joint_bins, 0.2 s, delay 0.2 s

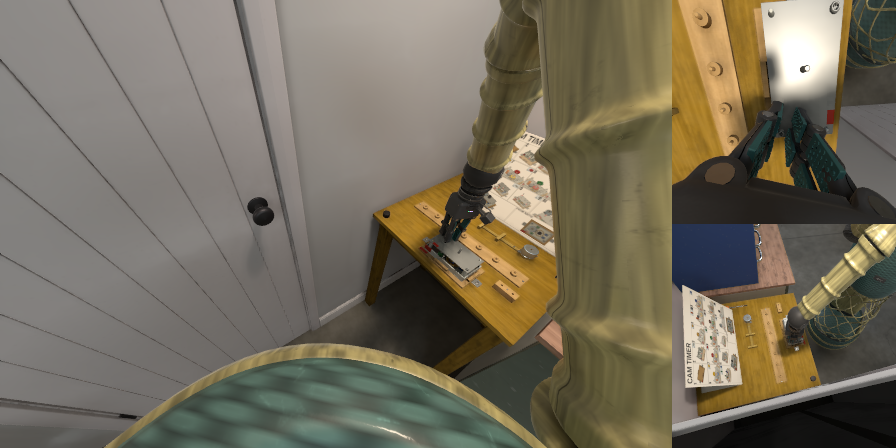R joints 140 -13 -15 114 35 -35 125, 674 -265 871, -2 0 -100, -36 93 1, 15. Torso joints 563. Camera 130 14 1413, 69 12 -72, 17 -98 0

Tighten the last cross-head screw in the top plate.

131 139 136 127 102 133 81 35 128
